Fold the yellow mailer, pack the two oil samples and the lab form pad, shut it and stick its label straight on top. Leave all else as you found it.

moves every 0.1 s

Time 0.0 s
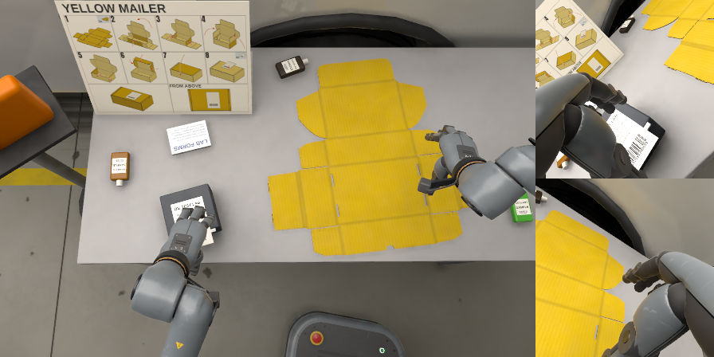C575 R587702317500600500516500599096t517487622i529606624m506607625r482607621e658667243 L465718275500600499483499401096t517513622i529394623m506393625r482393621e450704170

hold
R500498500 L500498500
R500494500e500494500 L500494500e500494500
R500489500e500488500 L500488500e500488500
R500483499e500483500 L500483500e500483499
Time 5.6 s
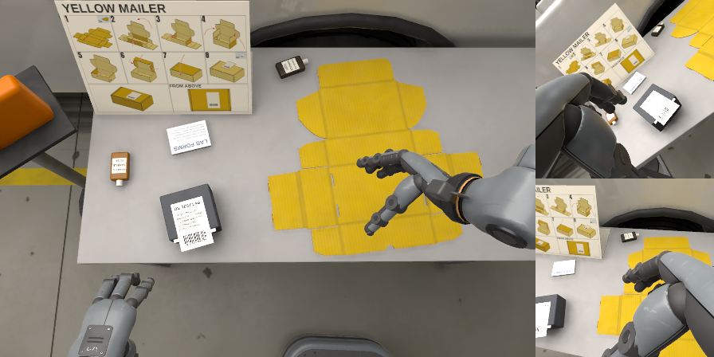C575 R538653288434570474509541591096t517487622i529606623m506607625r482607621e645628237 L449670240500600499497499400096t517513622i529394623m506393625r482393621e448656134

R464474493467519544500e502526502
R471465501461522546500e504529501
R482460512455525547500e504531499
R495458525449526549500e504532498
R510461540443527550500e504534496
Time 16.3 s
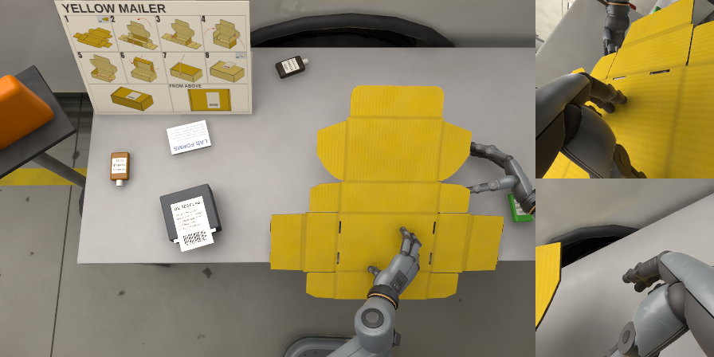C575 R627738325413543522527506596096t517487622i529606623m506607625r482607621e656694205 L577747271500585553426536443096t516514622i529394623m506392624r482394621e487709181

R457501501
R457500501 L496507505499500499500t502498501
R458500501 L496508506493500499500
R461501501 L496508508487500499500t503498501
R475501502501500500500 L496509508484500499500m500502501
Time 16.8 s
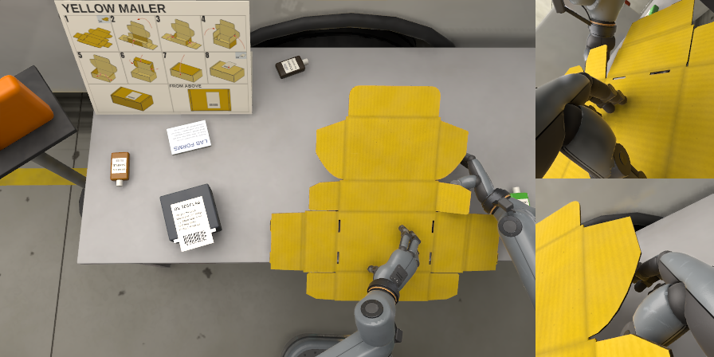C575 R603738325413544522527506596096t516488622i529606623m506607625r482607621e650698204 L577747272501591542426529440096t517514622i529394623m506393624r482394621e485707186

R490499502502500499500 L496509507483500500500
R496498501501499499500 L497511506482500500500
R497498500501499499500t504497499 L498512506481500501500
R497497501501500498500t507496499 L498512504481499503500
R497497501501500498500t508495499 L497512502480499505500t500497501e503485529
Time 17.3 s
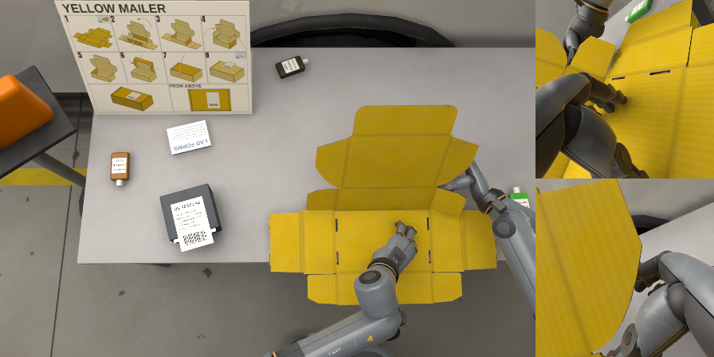C575 R601737325413545522525502597096t514491623i529606623m506607625r482607621e650699204 L577749273501599515426511434096t518513622i529394623m506392624r482394621e483701200

R498497501501500499500t508493499 L497510501480500506500
R500498500501501499500t506493498 L497508501482500506500t500498501
R499496501501500499500t506494498 L498509499487499505500t499500500m500503502
R499497498501499498500 Lt499502499
R499494489502497498500 L497510497495500503500
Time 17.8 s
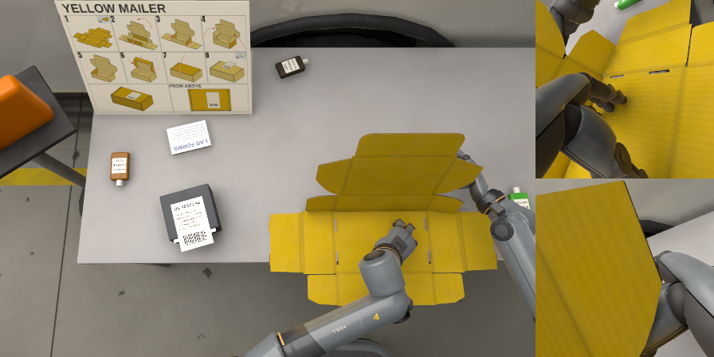C575 R600735324414546523524498597096t520486622i529606623m506607625r482607621e650699203 L576749274497600498426496433096t518512622i529394623m506391624r482394621e485696209

R497491479503494498500t502498499e517502484 Lm500504502
R497492472504492499500t501497499 Lm500505503
R497497470505491499500t500496499
R497504470505492499500
R497508473504493500500t498493497 Lm500506502
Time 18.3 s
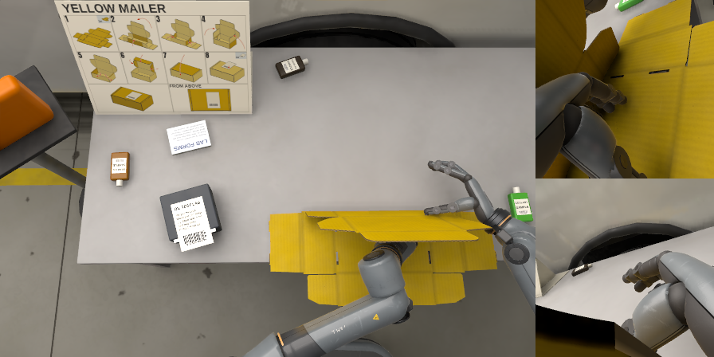C575 R598733309413547515511488599096t522494624i529606623m506607625r482607621e658700193 L576748274497600498426497433096t517513622i529394623m506391624r482394621e485696209

R498509482502495500500t497489496 Lm500506502
R499507496500498499500t495486495
R499503518497501497500t493481494 Lr500498499
R500500536495504495500t492480493
R505504547497508496500t492485494
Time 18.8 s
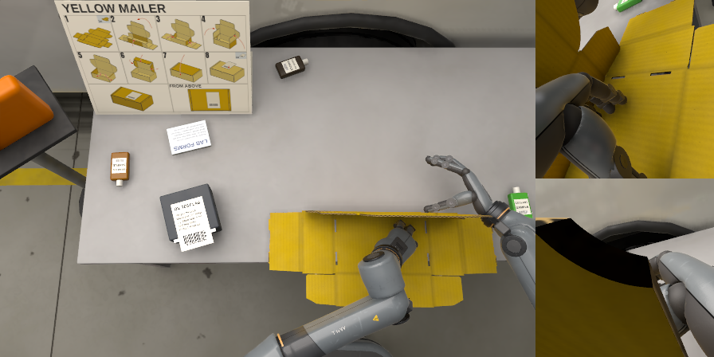C575 R598733314414550514511490599096t519486622i529606623m506607625r482607621e657699197 L576749273497600498425497433096t517513622i529394623m506393624r482393621e485696209

R510513546499510497500
R523519534501511495500t497496498
R536521521503511491500t500501500 Lm500503502
R545516507507512490500t501504502
R545508498509511491500t503507503
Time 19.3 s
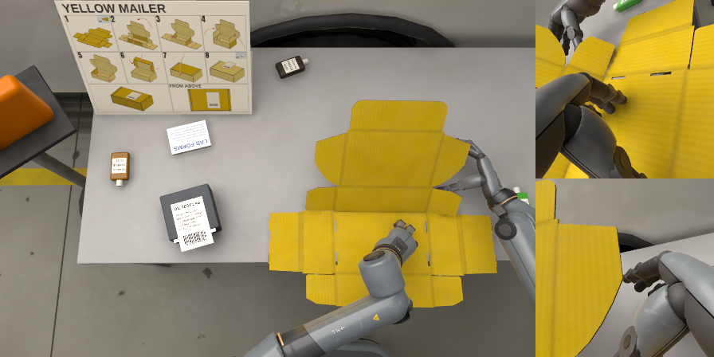C575 R615741328427558535530481594096t514481619i529606623m506607625r482607621e652697204 L576749273497600498425496434096t517513622i529394623m506394625r482393621e485696209

R529504497506507494500t503507503
hold
Lm500502502
hold
hold
hold
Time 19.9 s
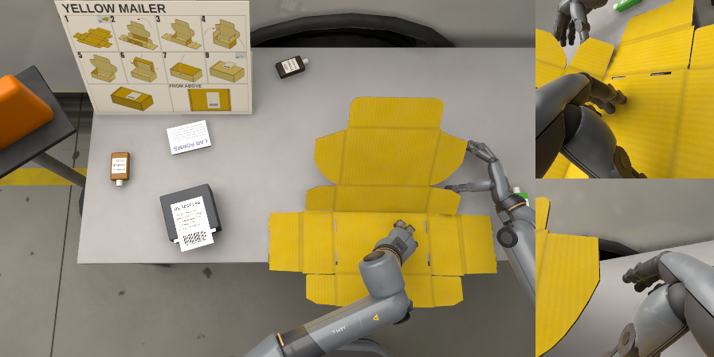C575 R620741328430560540533476592096t517487622i529606623m506607625r482607621e653700200 L576748273497600498425496434096t517513622i529394623m506394625r482393621e485696209

R501502502 L497511500m500502501
R501503503
hold
R500502502 Lm500501501
hold
hold
hold
Lm500501501
Lm500500501
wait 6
Lm500500501
hold
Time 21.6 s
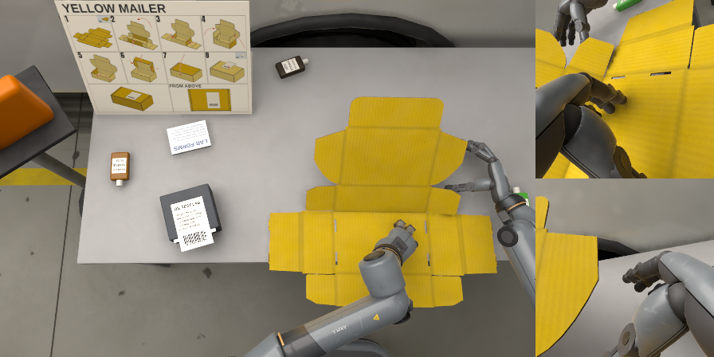C575 R620742328430560540533477592096t517487622i529606623m506607625r482607621e653699200 L576749273497600498425496434096t517513622i529394623m506393624r482393621e485696209

R500501498502501499500 Lm500499501
R500499491506503498500
R500495484510505496500
R502487482513506495500
R501484482514505494500
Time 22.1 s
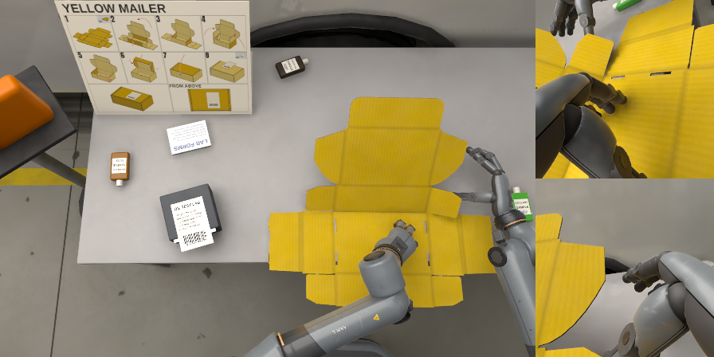C575 R621737321438556555537459584096t517487622i529606623m506607625r482607621e647707189 L576749273497600498425496434096t517513622i529394623m506393624r482393621e485696209

R499484482515504493500
R496485481515502493500
R493486481515501492500
R489487482515499493500
R483488485514495494500 Lm500499502
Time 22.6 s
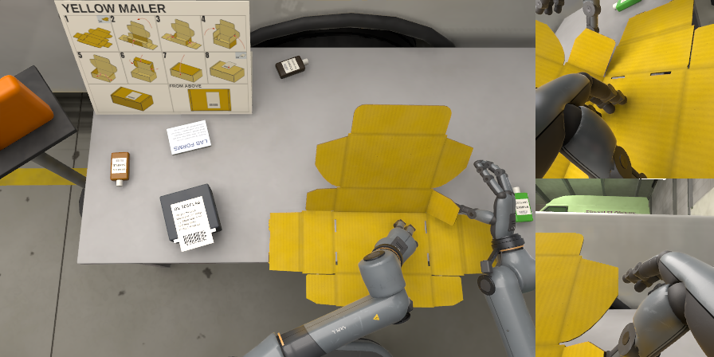C575 R617728311446546571531433567096t517488622i529606623m506607625r482607621e643712175 L576749273497600498425496434096t517513622i529394623m506393624r482393621e485696209

R478490489513492494500
R475492492512491494500
R472494497511491495500
R467498504509491496500 Lm500498501
R465503509507491497500
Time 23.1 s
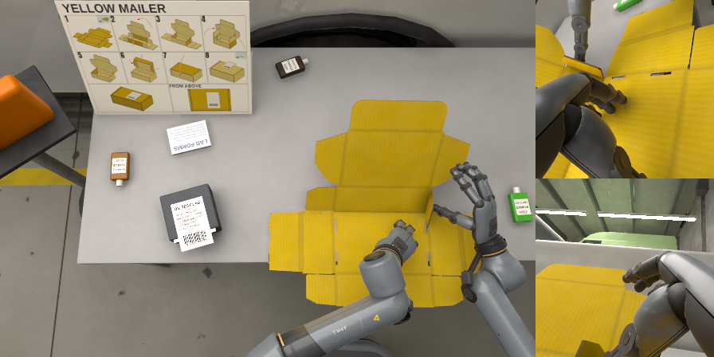C575 R601723308439537570513417555096t516487622i529606623m506607625r482607621e651709178 L576748273497600498425496433096t517513622i529394623m506393625r482393621e485696209

R467510512505492498500 Lm500498500
R476512510503493499500t502501500 L495511501496503504500
R489507505 L493511504496510504500m500498500
R505499495t501501500 L491510506496515504500
R520491482499501499500t501501500 L490510507496517504500
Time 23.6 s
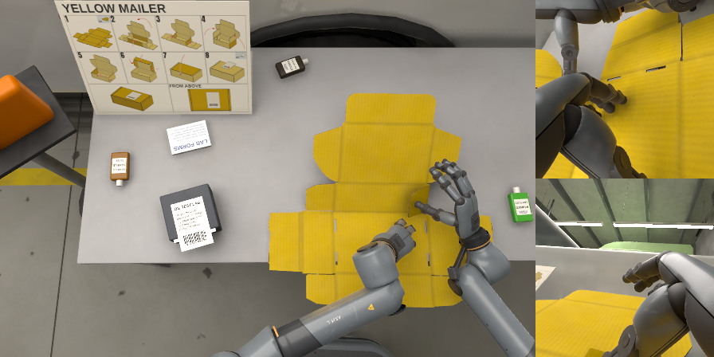C575 R595725308435536567507415552096t518489622i529606623m506607625r482607621e651707186 L574749275495600499415495447096t517513622i529394623m506392624r482393621e483693212

R524490470t500501500 L491509508496517505500
R515496460500499499500 L491509508496517505500
R506502456501498500500t499498500 L492509508496517505500
R503503455501498500500 L492509508497517504500m500500501
R503503455501497499500 L493509509497518504500m500501501
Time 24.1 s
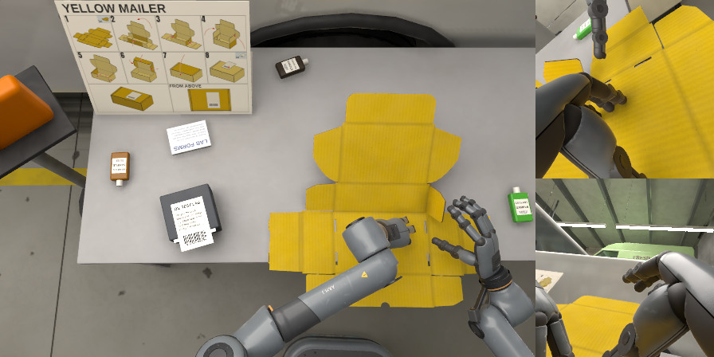C575 R601723288435537566505415552096t517487622i529606623m506607625r482607621e660706164 L571749279493600500404493475096t517513622i529394623m506391624r482393621e483685220

R503504454500497499500 L494508509497518505500m500502502
R503505454500497500500 L496508507497514505500
R503505455501497500500 L497508503m500504502
R499507456501496499500 Lm500504502
R493513457501496499500 L497509499498500504500m500505502
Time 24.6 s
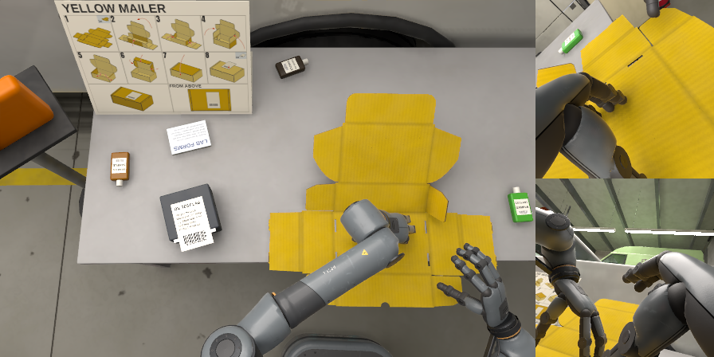C575 R601726259432538563500414551096t517487622i529606623m506607625r482607621e667699145 L570748282492600500400492494096t517513622i529394623m506390624r482393621e486682224

R489517458501496500500
R488519459501496500500 Lm500506502
R491515468
R495508485500498500500 Lm500507502
R499503497
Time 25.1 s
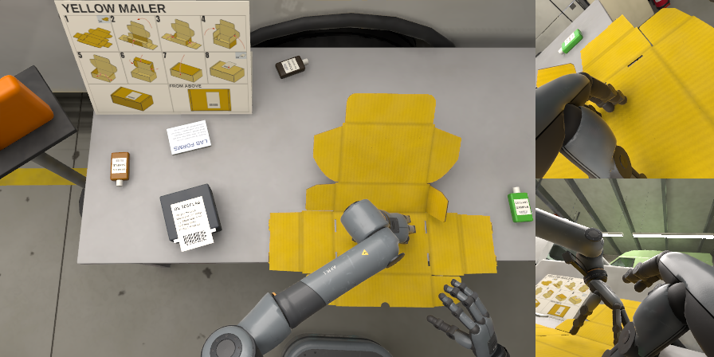C575 R597733243429537560497413550096t517487622i529606623m506607625r482607621e667695135 L570748282492600501400492494096t517513622i529394623m506390624r482393621e486682224

Lm500508502
R500501502
Lm500508502
hold
R499500501 Lm500509503
hold
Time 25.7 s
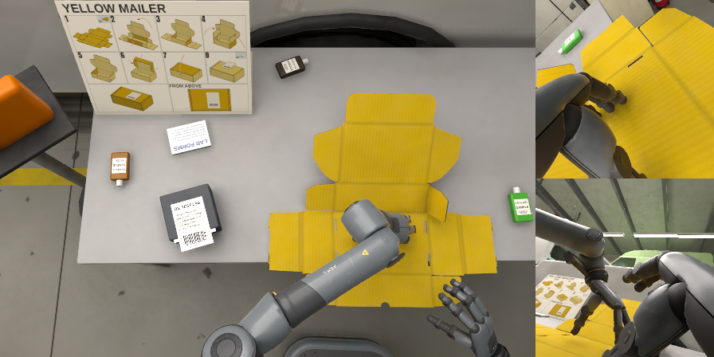C575 R596733243429537560497413550096t517487622i529606623m506607625r482607621e667695136 L571748282492600500400492494096t517513622i529394623m506391624r482393621e486682224

Lm500509503
hold
Lm500510502
hold
hold
Lm500510502
Lm500510502
hold
Lm500511502
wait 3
R495522502
R490541503
R488532508502500500500 Lm500511503
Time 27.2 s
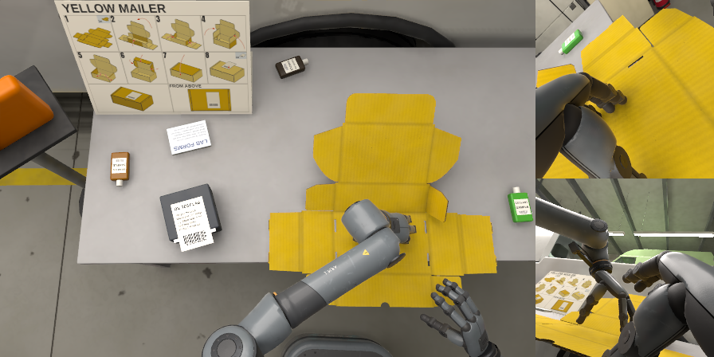C575 R595742244429537560497413550096t517487622i529606623m506607625r482607621e664699139 L571748282492600501400492494096t517513622i529394623m506392624r482393621e487682224

R489513514503500500500 Lm500511503
R489503519504501500500
R489500521504501500500 L495509499m500512502
R493496515
R498489507501500500500
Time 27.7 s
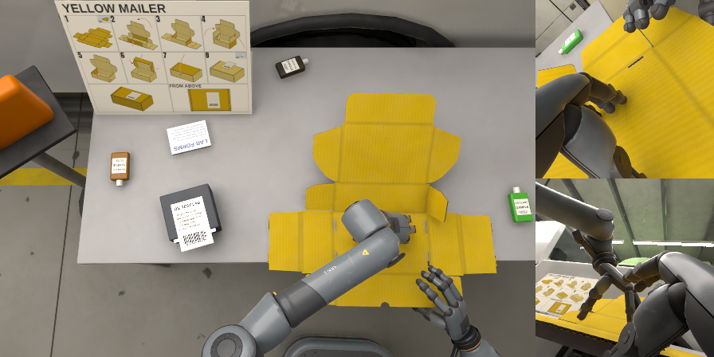C575 R589744252429533563498410544096t518486621i529606623m506607625r482607621e659705147 L571748282492600501400492494096t517513622i529394623m506393624r482393621e486682224

R500478505
R501470506
R502467509t498504501
R502468514499500500500 Lm500509503
R502472522494500499500t498505502
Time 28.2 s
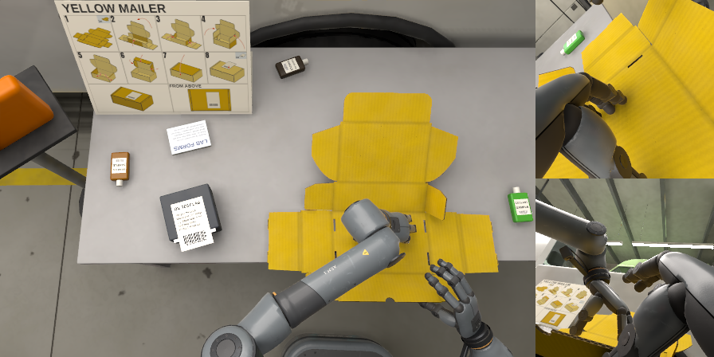C575 R589732254429532563498410544096t518485621i529606623m506607625r482607621e661703144 L571748282493600501400493494096t517513622i529394623m506395624r482393621e486682224

R502477530489500499500
R501485536485500499500t499506502 Lm500508502
R500493539482500499500t499507502
R500501540482500499500 Lm500508502
R501507539482500498500t499510503
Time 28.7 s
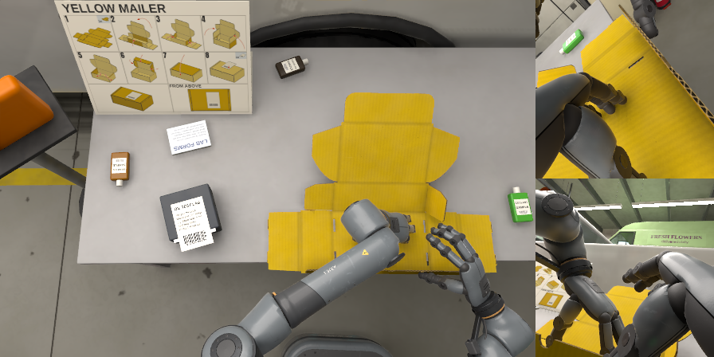C575 R590724273429549551497426567096t517484621i529606623m506607625r482607621e662704155 L571748282492600501400492494096t517513622i529394623m506394625r482393621e486682224

R501515537482500498500t498510503
R500520533483500498500 Lm500507502
R500515521489500499500t498508502
R500505505496502499500t498507502
R500495484499508498500
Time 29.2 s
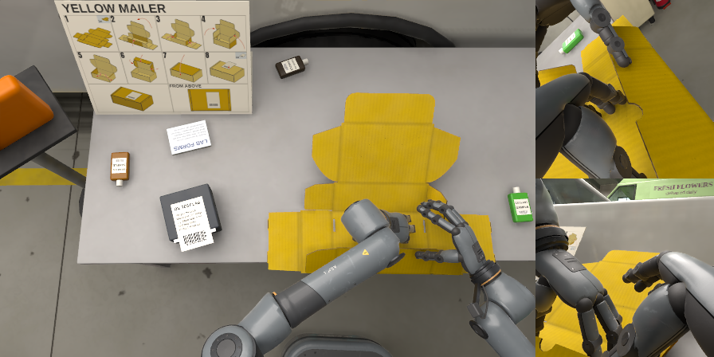C575 R590730285431562537496445584096t518486622i529606623m506607625r482607621e662705167 L571748282492600501401492494096t517513622i529394623m506394625r482393621e486682224

R501490467498513497500t497508502 Lm500506502
R504497456497514496500t498505501
R507507455497512495500t499502500
R519511472498508497500t499500500 Lm500506502
R531512491499503500500t501496499
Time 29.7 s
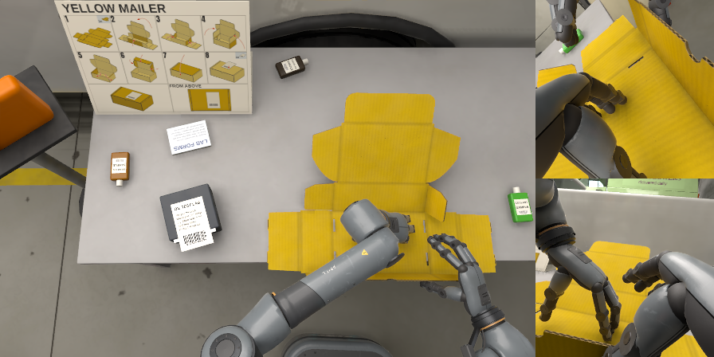C575 R593730267443568546510450586096t515494624i529606623m506607625r482607621e641709137 L570748282492600501401492494096t517513622i529394623m506393625r482393621e486682224

R538512500500501502500t501494499
R538511501t502494499
R534509501501500501500t501496499
R529507502
R518503507500501501500 Lm500505501
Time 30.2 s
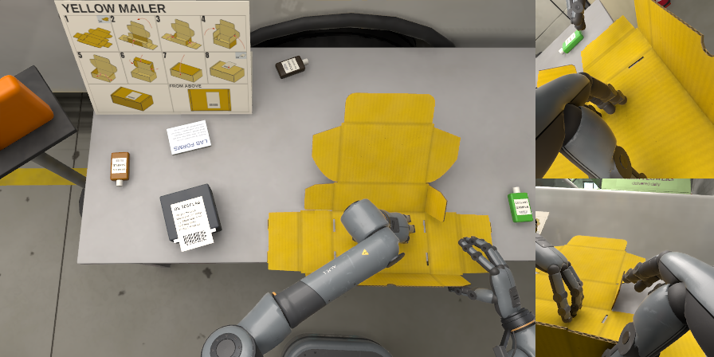C575 R613735266442566548512449585096t517487622i529606623m506607625r482607621e659702138 L570748282492600501400492494096t517513622i529394623m506394625r482393621e486682224

R506500513499501500500
R500496524498502500500
R497492533497503500500
R489492533496503500500 Lm500505502
R480493527496503501500t500502501
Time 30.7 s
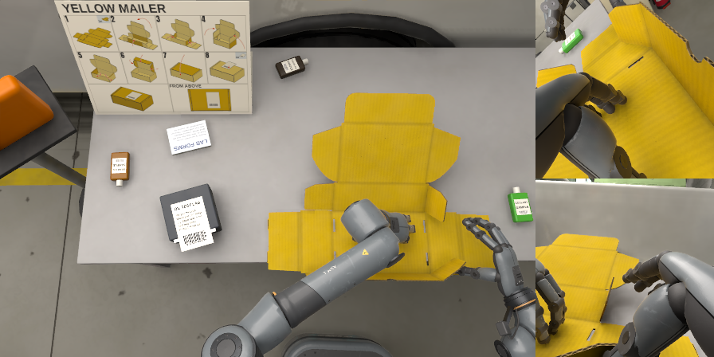C575 R614733277443567547515452586096t517485621i529606623m506607625r482607621e654707148 L570748282492600501401492494096t517513622i529394623m506393624r482393621e486682224

R472494514497503501500
R467495502497503500500t501504501 Lm500504502
R466500492497503500500t502503501
R469504488497503501500e467504488
R482505492e484501492
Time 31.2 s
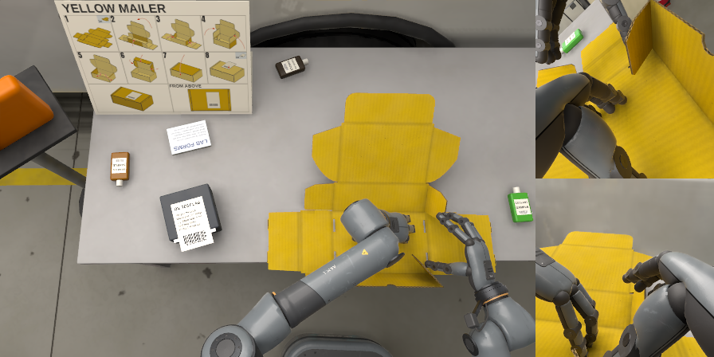C575 R597731279445569546521458588096t516489622i529606623m506607625r482607621e634713148 L570748282492600501401492494096t517513622i529394623m506393625r482393621e486682224

R497503499499501500500e499500499
R519500510500501500500t501499500e520499508
R537496516502502500500
R548495507506506500500
R547496494509509500500t500499500
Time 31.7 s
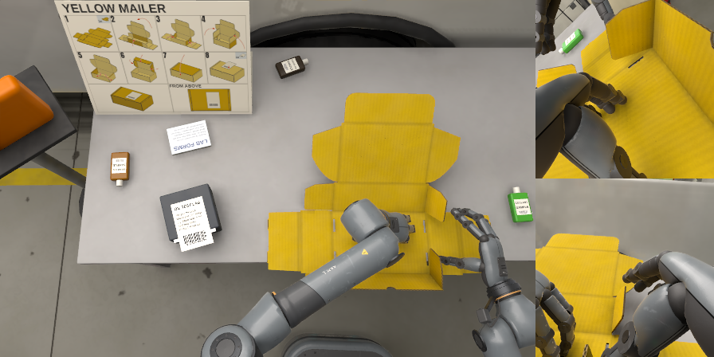C575 R609730282447568551525455586096t518488622i529606623m506607625r482607621e642712149 L571748282492600500400492494096t517513622i529394623m506394625r482393621e486682224

R529498491507507500500t499499500
hold
Lm500504501
hold
hold
